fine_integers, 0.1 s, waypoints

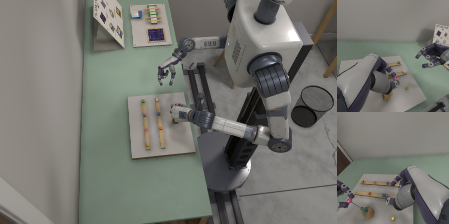R 378 -134 192, 8 74 -67, 99 -11 0, 19, tips 15 23 124, 15 71 125, 6 43 75, -9 40 66, -21 39 59. L 341 6 182, -6 -77 -64, -100 8 0, 3, tips 16 -34 125, 16 -58 125, 7 -45 63, -10 -43 56, -22 -42 51. Base. Camera 541 828 1388, -10 -55 -83, -99 14 3
37846,-13350,19220,-18322,-16446,-8157,1880,1503,2316,12443,1512,7054,12522,599,4337,7461,-941,3999,6565,-2141,3904,5945,34060,600,18233,16225,-17562,7601,250,1574,-3426,12456,1568,-5839,12542,667,-4513,6309,-1022,-4328,5565,-2214,-4183,5107,0,0,0

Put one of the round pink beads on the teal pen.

37932,-13328,19255,-18316,-16445,-8167,1867,1518,2297,12446,1540,7095,12502,587,4335,7470,-941,3999,6574,-2127,3906,5933,34051,564,13140,16227,-17562,7607,0,1804,-5248,11846,1878,-4170,11945,659,-4438,6355,-1046,-4268,5578,-2174,-4187,5122,-5,-28,0
